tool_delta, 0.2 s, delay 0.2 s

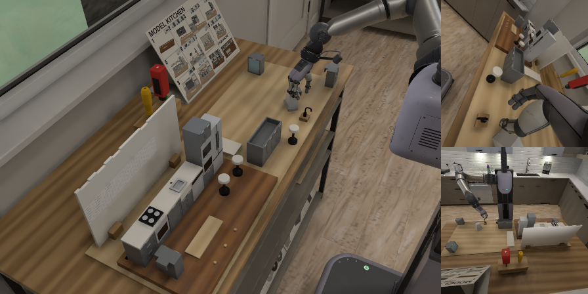R 238 869 1153, 16 99 2, -86 15 -48, 27, tips 13 20 105, 20 59 106, 5 59 105, -8 34 56. Base. Camera 993, -3 69 72, 100 4 0

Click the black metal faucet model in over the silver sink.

R496489518503500486499t500500500i500500500m500500500r500500500 B500500500
